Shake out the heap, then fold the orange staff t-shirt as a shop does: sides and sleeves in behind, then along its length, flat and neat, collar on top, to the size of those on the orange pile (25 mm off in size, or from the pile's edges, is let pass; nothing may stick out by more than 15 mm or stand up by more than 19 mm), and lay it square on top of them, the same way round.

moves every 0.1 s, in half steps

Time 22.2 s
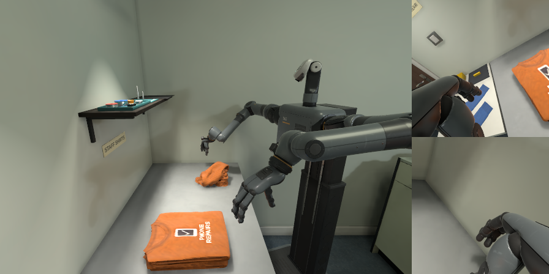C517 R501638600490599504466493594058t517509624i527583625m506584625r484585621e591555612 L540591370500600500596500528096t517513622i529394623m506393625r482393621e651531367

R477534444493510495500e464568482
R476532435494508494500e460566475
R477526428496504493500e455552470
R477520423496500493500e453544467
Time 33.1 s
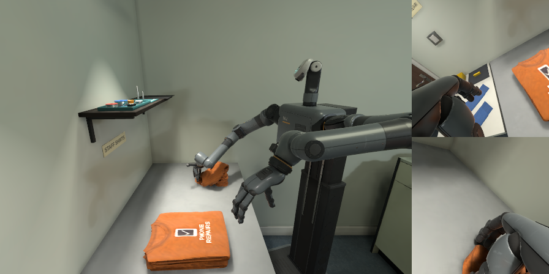C517 R487674564500600500480500598054t517512624i527582625m506582625r484582621e565592582 L540592370500600500596500528096t517513622i529394623m506393625r482393621e651530367

R500510500
R500510500499500498500
R500508500
R500508500
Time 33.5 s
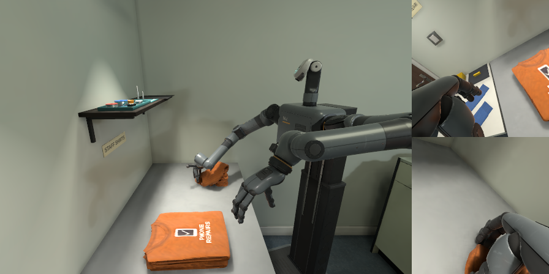C517 R487676565501600500480500598054t517512624i527582625m506582625r484582621e565593581 L540592370500600500596500528096t517513622i529394623m506393625r482393621e651530367

R502508499
R502508499
R500510500
R500500500
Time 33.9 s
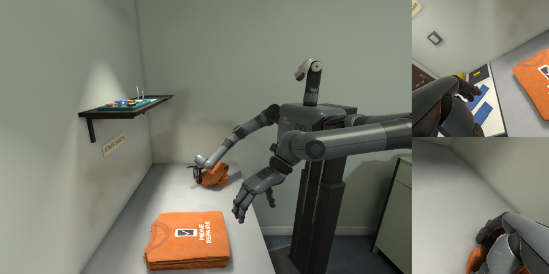C517 R487676564500600500480500598054t517512623i527582625m506582624r484582621e565594580 L541591370500600500596500528096t517513622i529394623m506393625r482393621e651530367

hold
hold
hold
hold
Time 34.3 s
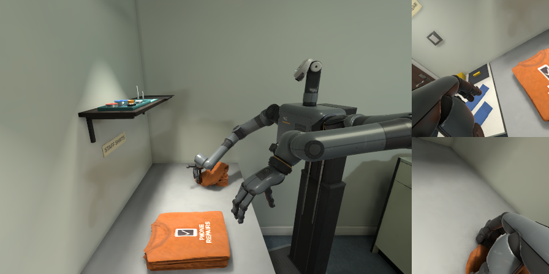C517 R487676564501600500480501598054t516511623i527582625m506582624r484582621e565593581 L540592370500600500596500528096t517513622i529394623m506393625r482393621e651530367

hold
R501484502t501500500
R503468501501498502500
R505470501
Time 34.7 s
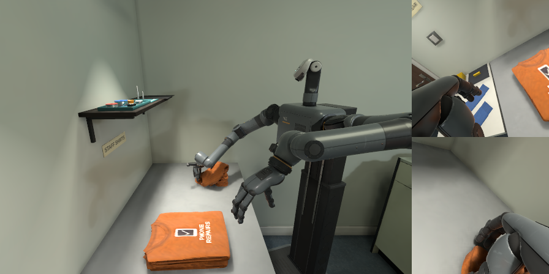C517 R487672564500600500479500598054t517511623i527582625m506582624r484582621e565592582 L540592370500600500596500528096t517513622i529394623m506393625r482393621e651530367

R511482503
R516494504
R519502505t499500500
R514518504
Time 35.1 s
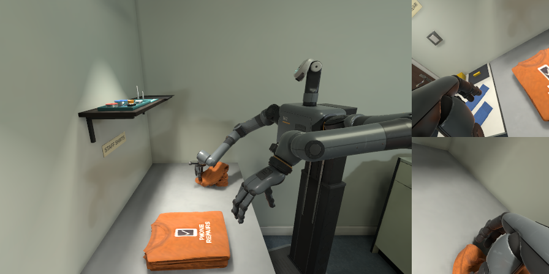C517 R490671565500600500479500598054t517511623i527582625m506582624r484582621e567591586 L540592370500600500596500528096t517513622i529394623m506393625r482393621e651530367

R505530501
R502522499
hold
R500500500
hold
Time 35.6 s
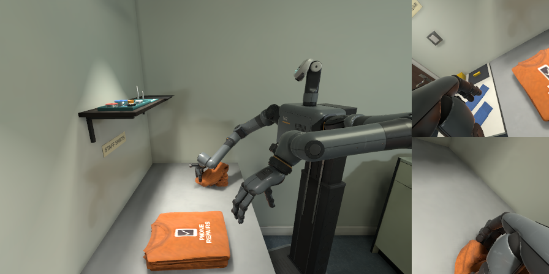C517 R491675565500600500479500598054t516512623i527582625m506582624r484582621e568593584 L540592370500600500596500528096t517513622i529394623m506393625r482393621e651530367

Rt501500500
R500502500
R500504500
R500506500
R500506500
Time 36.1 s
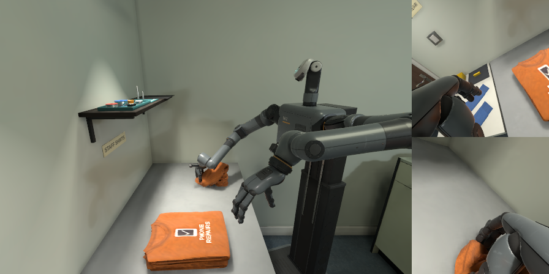C517 R491676565500600500479500598054t517511623i527582625m506582624r484582621e568593584 L540592370500600500596500528096t517513622i529394623m506393625r482393621e651530367

R500506500
hold
R500506500
Rt501500501
R500506500
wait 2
Rt500504500i500495500m500495500r500495500
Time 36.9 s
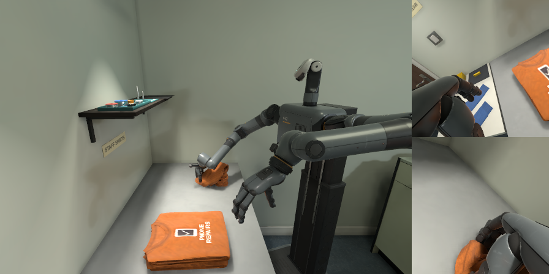C517 R491676565500600499479500598054t516512624i527582625m506582624r484582621e568593584 L540592370500600500596500528096t517513622i529394623m506393625r482393621e651530367

hold
Ri500495500m500495500r500495500
Rt501504500i499494500m500495500r500495500
Rt501504500i499494500m500495500r500495500
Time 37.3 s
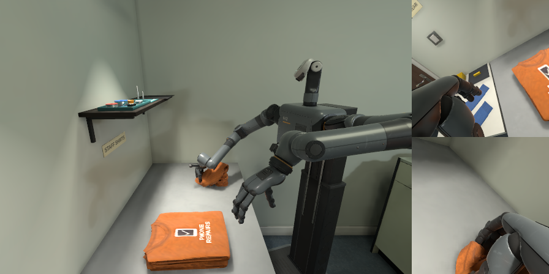C517 R491676565500600499479501598047t516513624i526576625m506576624r485576621e568593584 L540592370500600500596500528096t517513622i529394623m506393625r482393621e651530367

Rt501505500i499494500m500495500r500495500
Ri499494500m500495500r500495500
Rt501506500i499494500m500495500r500495500
Rt501506500i499493500m500495500r500495500
